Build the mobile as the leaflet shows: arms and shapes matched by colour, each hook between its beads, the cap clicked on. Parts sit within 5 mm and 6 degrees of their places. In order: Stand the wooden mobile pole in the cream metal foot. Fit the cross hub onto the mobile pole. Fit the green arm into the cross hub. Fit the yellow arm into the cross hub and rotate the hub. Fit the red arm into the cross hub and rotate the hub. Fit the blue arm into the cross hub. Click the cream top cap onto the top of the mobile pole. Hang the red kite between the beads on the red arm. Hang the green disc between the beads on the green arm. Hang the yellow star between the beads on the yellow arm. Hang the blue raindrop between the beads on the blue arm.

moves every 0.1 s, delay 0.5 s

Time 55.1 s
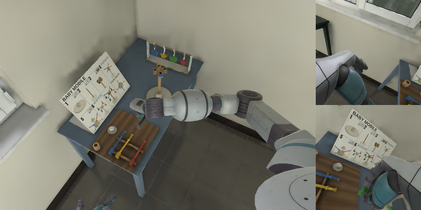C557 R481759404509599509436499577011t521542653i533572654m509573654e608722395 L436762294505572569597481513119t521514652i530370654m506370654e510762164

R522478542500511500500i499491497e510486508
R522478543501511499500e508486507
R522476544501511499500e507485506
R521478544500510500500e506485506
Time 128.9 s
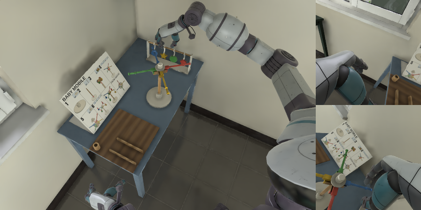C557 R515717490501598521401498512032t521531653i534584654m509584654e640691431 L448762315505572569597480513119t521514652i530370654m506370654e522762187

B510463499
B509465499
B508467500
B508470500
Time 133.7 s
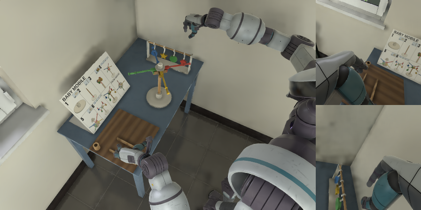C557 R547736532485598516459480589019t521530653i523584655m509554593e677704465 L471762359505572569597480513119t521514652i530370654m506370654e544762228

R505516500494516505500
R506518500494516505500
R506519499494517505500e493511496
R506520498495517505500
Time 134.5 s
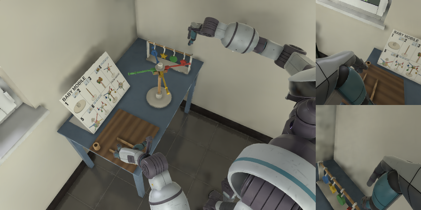C557 R552749531475597508508494600017t521531653i523584655m509554593e672715461 L471762359505572569597481513119t521514652i530370654m506370654e544762228

R503518499500508502500
R502512500501504500500
hold
R500502499
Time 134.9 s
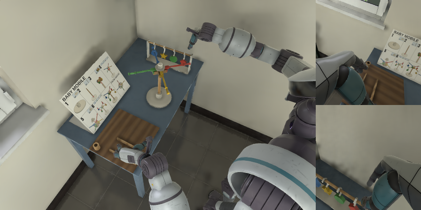C557 R554758531470595510532500595018t521531653i523585655m509554593e670722457 L471762359505572569597481513119t521514652i530370654m506370654e544762228

R499500499500500500500
hold
R500500500
R499501501
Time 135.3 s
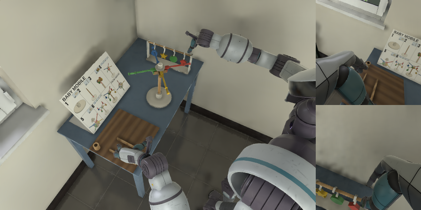C557 R555764531469594514541500591018t521531653i523585655m509554593e669725455 L471762359505572569597481513119t521514652i530370654m506370654e544762229

R491507502
R482513504500501500500e481505500
R480519504
R484519504
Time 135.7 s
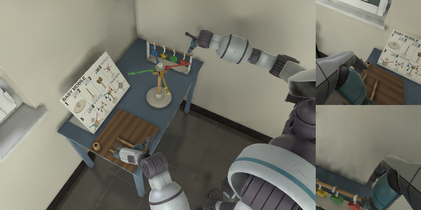C557 R555764530469594514541500591018t521531653i523585655m509554593e669725455 L471762359505572569597481513119t521514652i530370654m506370654e544762228

R493520501
R498515500
R501508500
hold
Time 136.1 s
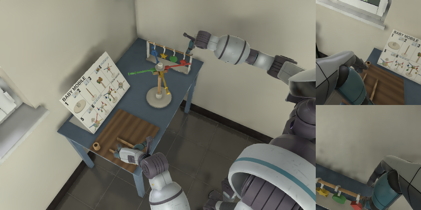C557 R550768532469594514542500591018t521531653i523585655m509554593e662727455 L471762359505572569597481513119t521514652i530370654m506370654e544762229

R500500500
hold
hold
hold
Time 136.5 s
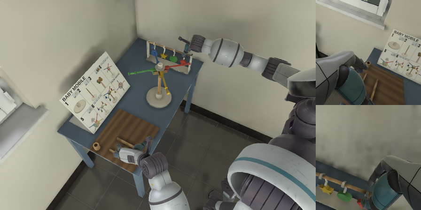C557 R547775532469594514542500591018t521531653i523585655m509554593e660730454 L471762359505572569597481513119t521514652i530370654m506370654e544762228

Rt500503500i500498500
Rt500505500i500496500
hold
Rt500504500i500496500
Rt500503500i501496500
Rt500498500i501496500
Ri501496500
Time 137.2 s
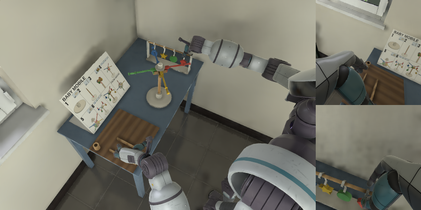C557 R547776532469594514542500591016t522533653i523584655m509554593e660730454 L471762359505572569597481513119t521514652i530370654m506370654e544762228

Ri500496500
Ri500496500
Ri500496500
Rt500503500i500498500
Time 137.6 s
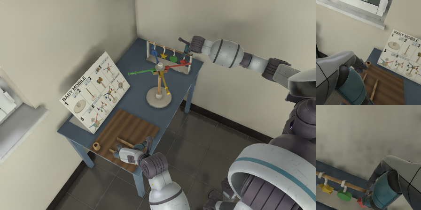C557 R547776532469594514542500591009t522537653i524579655m509554593e660730454 L471762359505572569597481513119t521514652i530370654m506370654e544762228

Rt500504500i500498499m500500497
Rt500506500i500496499m500499496
Rt500505499i501496499
Ri501495499m500500496
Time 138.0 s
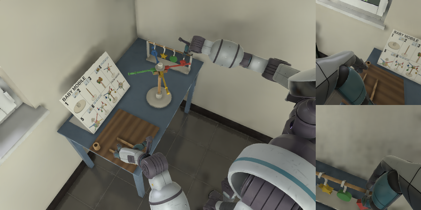C557 R547776532469594514542500591010t521534653i524575655m509554593e660730454 L471762359505572569597481513119t521514652i530370654m506370654e544762228

hold
Rm500500497
Rm500500497
hold
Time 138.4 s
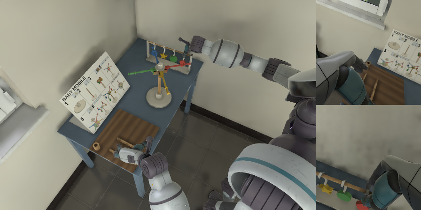C557 R547776532469594514542500591007t521536653i524574655m509554590e660730454 L471762359505572569597481513119t521514652i530370654m506370654e544762228

R500496500
R500486500
R502481504
R506484512
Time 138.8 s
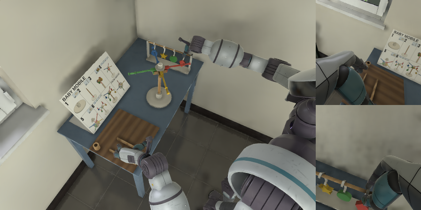C557 R547776532469594514542500591007t521536653i524574655m509554586e660730454 L471762359505572569597481513119t521514652i530370654m506370654e544762228

R508485516e504489507
R506476514e503486509
R504466510500500501500e502486509
R503461505e501486509
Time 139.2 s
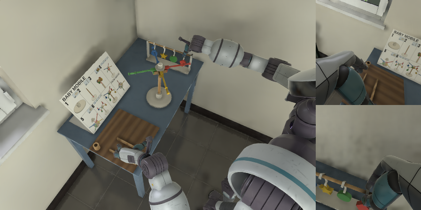C557 R547772532469594515542500591007t521536653i524574655m509554584e660728455 L471762359505572569597481513119t521514652i530370654m506370654e544762229

R501457502e499486509
R500456501e497485509
R499458496500498499500e500486508
R497461482499494500500e506488506
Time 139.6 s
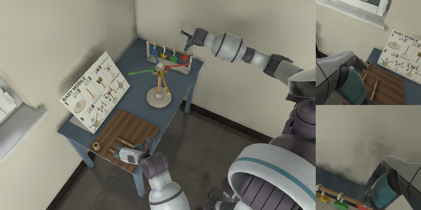C557 R550763538469594515542500591007t521536653i524574655m509554584e661723458 L471762359505572569597481513119t521514652i530370654m506370654e544762229

R494468468499489500500t502504499i500496499e512492503
R493476459500486500500e516494501
R492484454500483500500
R491488454499482500500
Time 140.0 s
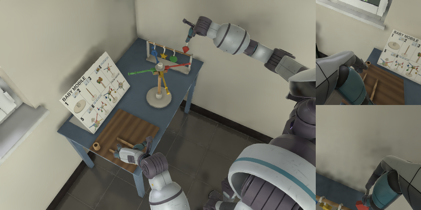C557 R551745539468594515542500591007t521536653i524574655m509554584e661717461 L471762359505572569597481513119t521514652i530370654m506370654e544762228

R491490455499482500500
R491492455499482500500
R490493454499482500500e513495499
R491495452499482500500e512495499
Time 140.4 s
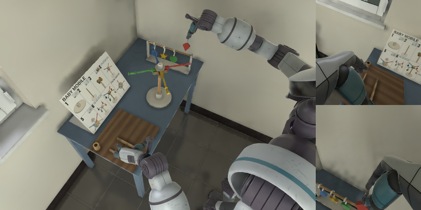C557 R548733525467594510527499596007t522536653i524574655m509554584e668714462 L471762359505572569597480513119t521514652i530370654m506370654e544762228

R491503455499484500500e510500497
R493516463499487500500
R495522476499492501500
R498524488499496500500
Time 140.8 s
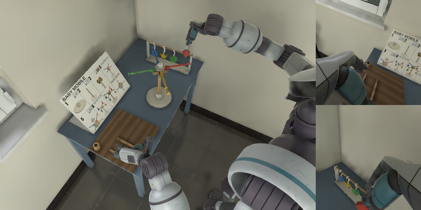C557 R544728505466594501501499600007t522536653i524574655m509554584e673713461 L471762359505572569597480513119t521514652i530370654m506370654e544762228

R500518496
R500509499
R500502500499500501500
hold
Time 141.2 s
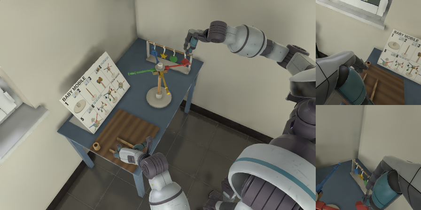C557 R541731487467594494480499598007t522536653i524574655m509554584e677715459 L471762359505572569597481513119t521514652i530370654m506370654e544762228

Rt500504500
R501501497500499500500
R504503491500498499500
R506505486500498499500
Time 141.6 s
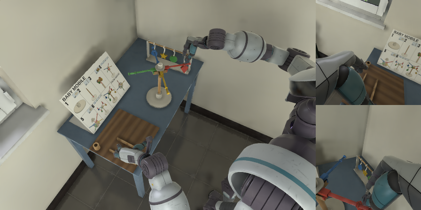C557 R541737485467594493478500598007t522536653i524574655m509554584e678716458 L471762359505572569597481513119t521514652i530370654m506370654e544762228

R506506486
R503507489
R501510494
R500512498
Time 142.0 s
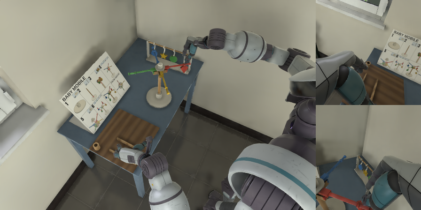C557 R541737484466594492477500597008t522536654i524574655m509554584e679716458 L471762359505572569597481513119t521514652i530370654m506370654e544762228

R500512501
R500509501
R500505500
hold
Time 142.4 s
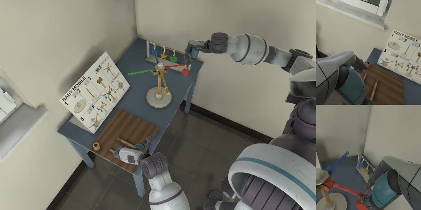C557 R543740479467594492476500597007t522536654i524574655m509554584e681717456 L471762359505572569597481513119t521514652i530370654m506370654e544762228

hold
Rt500503499i501498499
Rt500501500i500499500
Rt500499500i500501500
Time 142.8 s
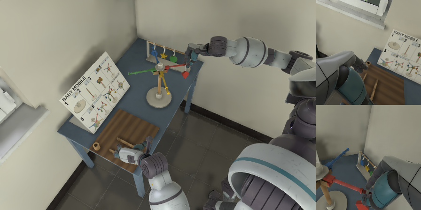C557 R543744479467594491476500597007t522536654i524574655m509554584e682719455 L471762359505572569597481513119t521514652i530370654m506370654e544762228

hold
Rt500499500i500501500
Rt500499500i499502500
Rt500495500i499505500
Rt500494500i499509500m500500503
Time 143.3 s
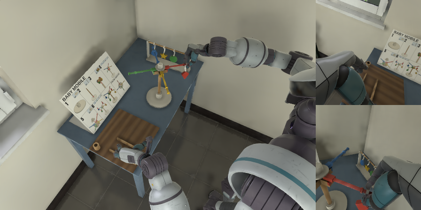C557 R543745479467594492476500597008t522536654i524575655m509554584e682719455 L471762359505572569597481513119t521514652i530370654m506370654e544762228

Rt500497500i499507500m500501504
Rt500501500m500501505
Rm500501504
hold
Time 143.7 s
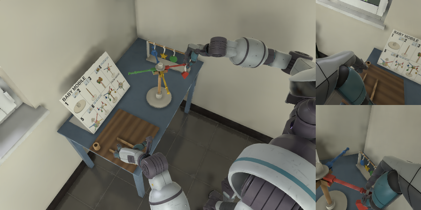C557 R543745479467594492476500597010t522534654i524576655m509554584e682719455 L471762359505572569597481513119t521514652i530370654m506370654e544762228

Rt500501499m500500503
hold
hold
Rm500499501
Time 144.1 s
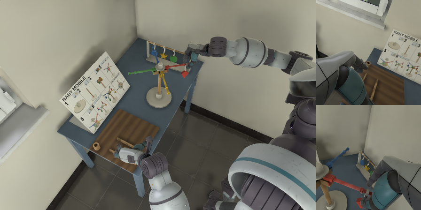C557 R543745479467594492476500597018t521531654i523584655m509555589e682719455 L471762359505572569597481513119t521514652i530370654m506370654e544762228

hold
R500494500e500495504
R500481500
R499472506501502500500
R498471517502506500500
R497483527504509499500
R496499533507512499500
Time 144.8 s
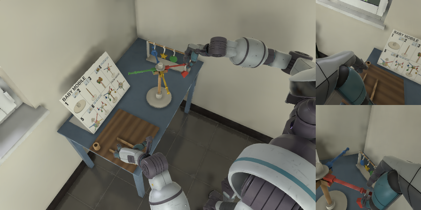C557 R543744479467594491476500597016t522532653i523584655m509554593e682718456 L471762359505572569597481513119t521514652i530370654m506370654e544762228

R496511533509514499500
R496517531510515499500
R496518532510516499500e481512498
R496522535507516500500e479512497
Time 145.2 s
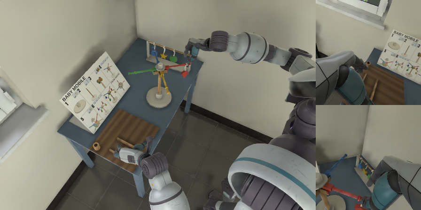C557 R543734484466594495482498598016t522532653i523584655m509554593e677716459 L471762359505572569597481513119t521514652i530370654m506370654e544762229

R496524541502516502500e478512496
R496526544496515504500e478511496
R496527546493514504500e477509498
R497528546491512504500e476507499
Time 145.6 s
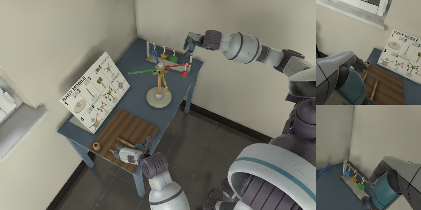C557 R541738499469594513502487599016t522532653i523584655m509554593e670721458 L471762359505572569597481513119t521514652i530370654m506370654e544762229

R497528542492511503500e476505499
R497525537495510502500
R498524528498508501500
R499521517500505501500
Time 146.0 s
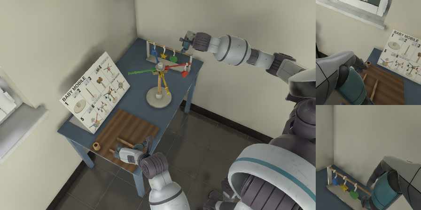C557 R539748517469593519524488596016t522532653i523584655m509554593e660725457 L471762359505572569597481513119t521514652i530370654m506370654e544762229

R500515508
R501508503501501500500
hold
hold
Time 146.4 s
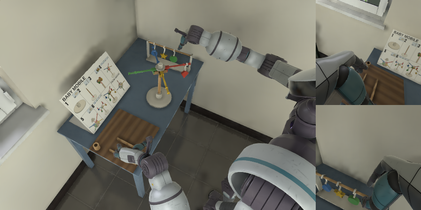C557 R538759533469594513539500592016t522532653i523584655m509554593e650727457 L471762359505572569597481513119t521514652i530370654m506370654e544762229

hold
hold
R490507504
R481514508
